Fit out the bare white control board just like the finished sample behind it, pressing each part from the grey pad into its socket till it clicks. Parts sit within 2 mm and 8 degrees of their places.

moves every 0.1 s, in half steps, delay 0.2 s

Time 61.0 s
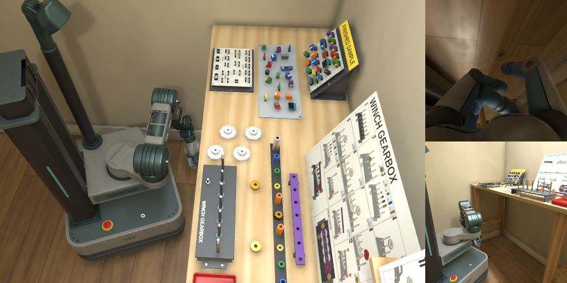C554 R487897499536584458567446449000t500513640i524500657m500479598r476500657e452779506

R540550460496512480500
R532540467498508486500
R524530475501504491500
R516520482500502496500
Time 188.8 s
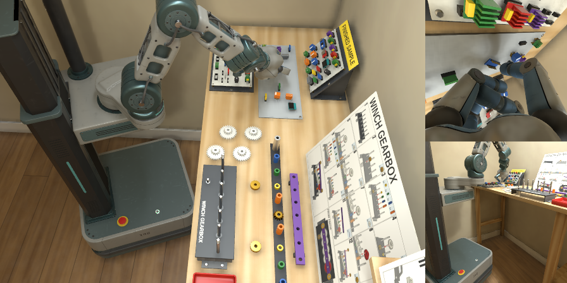C554 R554717492543567561539426555000t500513640i522500658m500479598r478500658e479624437

hold
R500502500m500498499
R503510503
R504520505
R508526508
R507524512
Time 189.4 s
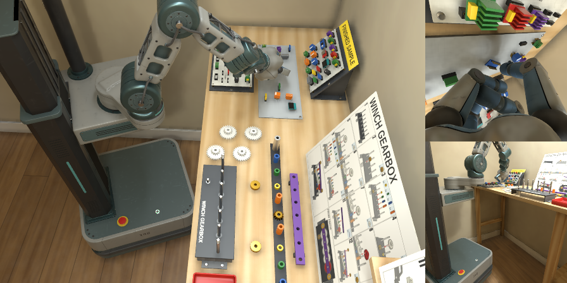C554 R554719493543567561539426555000t500513640i522500658m500479598r478500658e481625438

R507520512
R506516508
R504510505
R502504504
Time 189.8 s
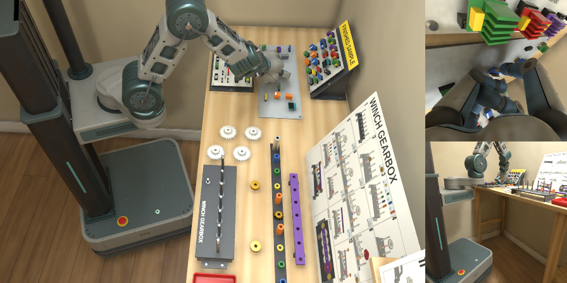C554 R556724495542567561539426555000t500513640i522500658m500480598r478500658e486627439

hold
hold
Ri498500500r502500500
hold
Ri498500500r502500500
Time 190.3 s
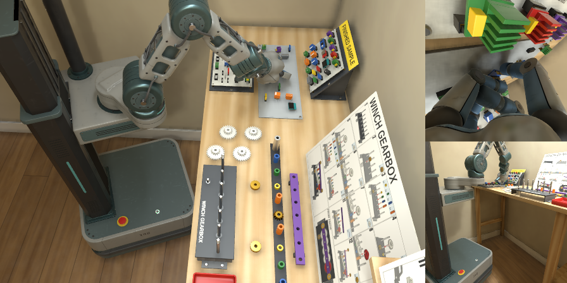C554 R556725495543567561539426555000t500513640i521500658m500480598r480500658e486627440

Ri498500500r502500500
Ri498500500r502500500
Ri498500500r502500500
Ri498500500r502500500
Ri498500500r502500500
Ri498500500r502500500
Ri498500500r502500500
Ri498500500r502500500
Ri498500500r502500500
Ri498500500r502500500
R500498500
R500494500i498500500r502500500
R500488500
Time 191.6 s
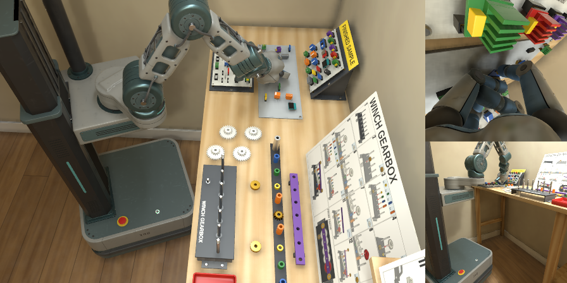C554 R556724495543567561539426555000t500513640i517500658m500480598r484500658e486627440

R500480500
R500472500
R500468500
R500470500
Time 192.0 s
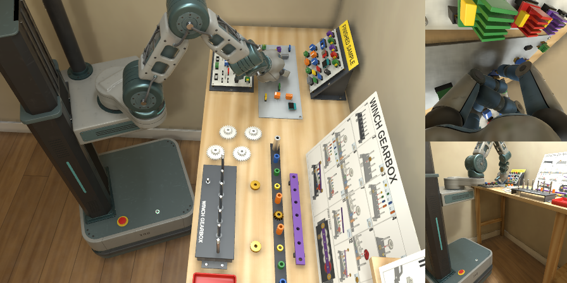C554 R556721495543567561539426555000t500513640i517500659m500480598r484500659e483626439

R500474500
R501482502
R503490501
hold
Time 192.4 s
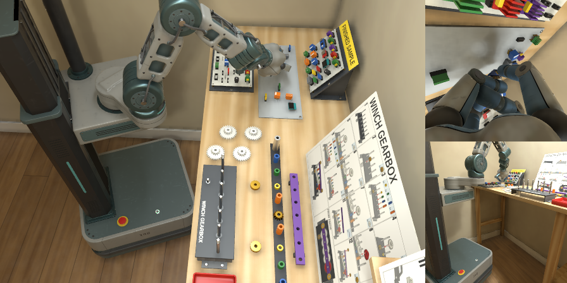C554 R556715495543567561539426555000t500513640i517500659m500480598r484500659e480624439

hold
hold
R500500500508510508500
R500500500515522520500
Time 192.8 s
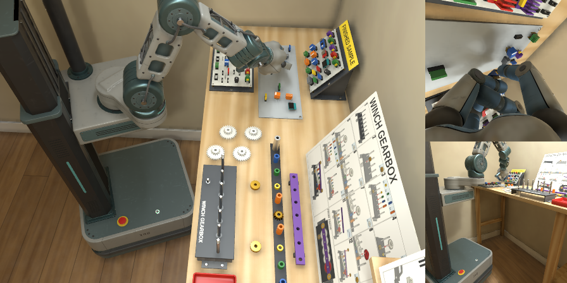C554 R556714495543567561539426555000t500513640i517500659m500480598r484500659e480624439

R500500500523538534500
R498500501532550545500
R498500501541562557500
R500500500544568564500
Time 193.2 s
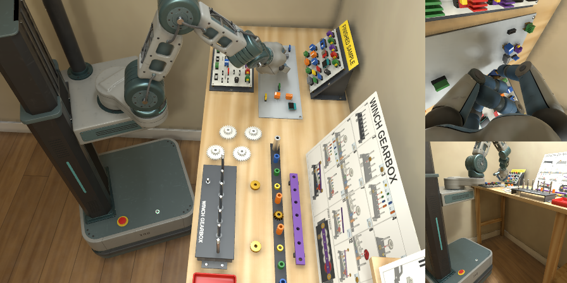C554 R556715495543567561567431528000t500513640i517500659m500480598r484500659e480623440

R500500500545572566500e501500502
R500500500547572565500
R499498498547574565500
R501500502547572567500
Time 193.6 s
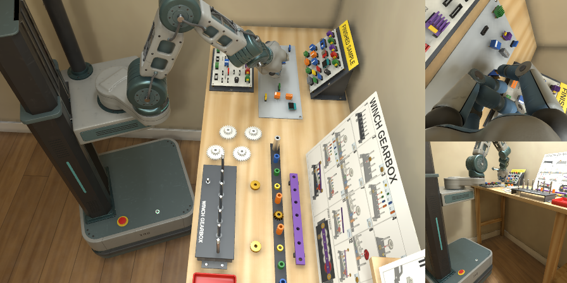C554 R556714495543567561590472467000t500513640i517500659m500480598r484500659e480623440

R501500502547572567500
R499500498547572565500
R500500500547572565500
R500502500547572565500
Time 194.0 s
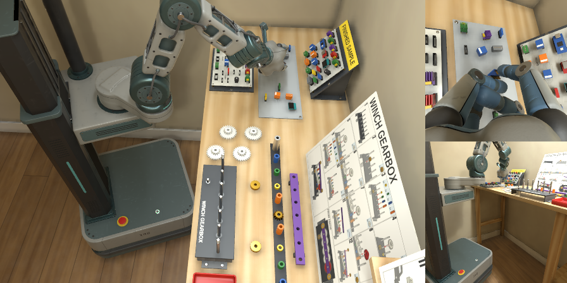C554 R556714495543567561558532425000t500513640i517500659m500480598r484500659e481622442

R500500500545572566500
R500498500543568562500
R500500500538558554500
R500502500530546542500
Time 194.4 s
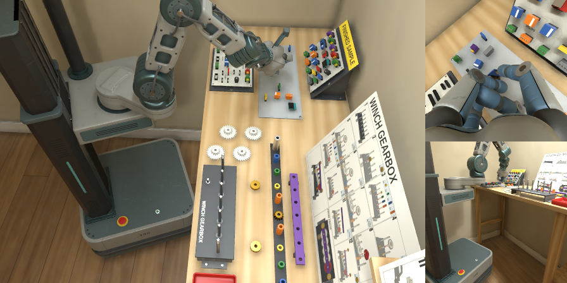C554 R556714495543567561491570430000t500513640i517500659m500480598r484500659e482621444

R499504503520528522500
R498506501512510504500
R498510501510500494500
R498514501511498491500
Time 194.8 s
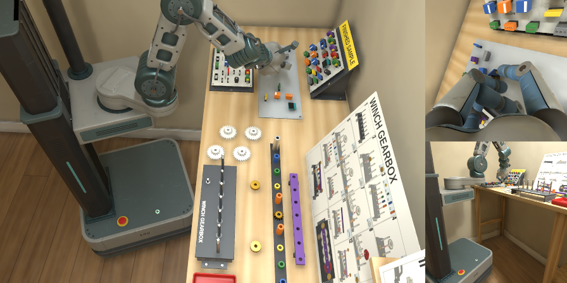C554 R556715496544564562463576447000t500513640i517500659m500480598r484500659e483621445

R497516503511500491500
R497514503511500491500
R498510501510500494500
R499506498507500495500
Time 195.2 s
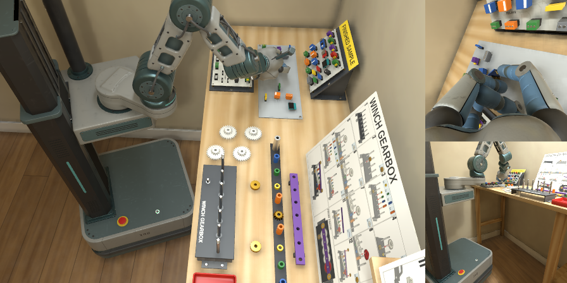C554 R556718496548556567468583454000t500513640i517500659m500480598r484500659e489624442

R500502500504500498500
hold
hold
hold
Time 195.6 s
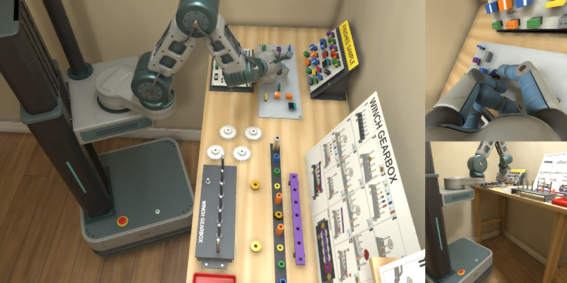C554 R556719496549553569469585457000t500513640i517500659m500480598r484500659e491626440

R500504500
R500506500
R500506500
R499506498
R497506497496500502500
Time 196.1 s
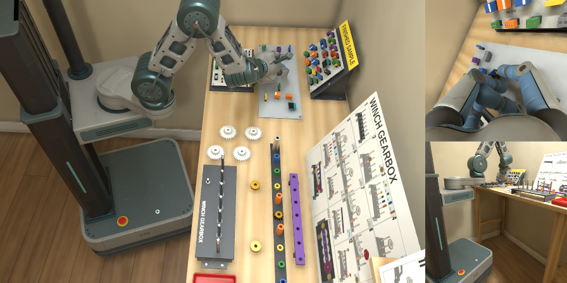C554 R556719496549553569469585457000t500513640i517500659m500480598r484500659e492627440

R495504493495500504500
R495504493493500505500
R495506493493500505500
R495506493492500506500
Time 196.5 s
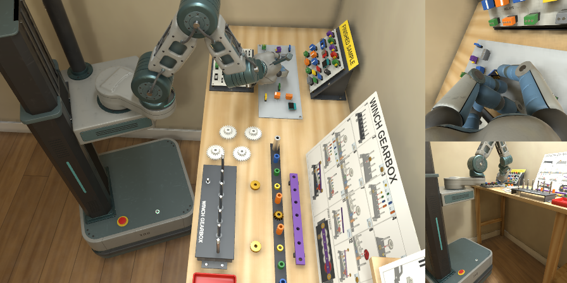C554 R555721495548556568468583455000t500513640i517500659m500480598r484500659e491626440

R495504493492500506500
R495504493493500505500
R496504495493500505500
R496506495492500506500
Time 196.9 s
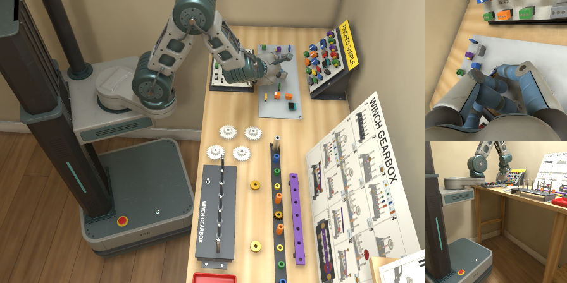C554 R554722494546561565465579450000t500513640i517500659m500480598r484500659e489624442

R498506494492500506500
R498506494493500505500
R497506497493500505500
R497504499
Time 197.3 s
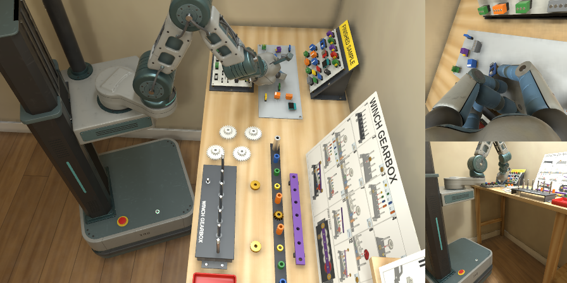C554 R553723492543566561462575446000t500513640i517500659m500480598r484500659e487623443

hold
hold
hold
R500500500i502500500r498500500
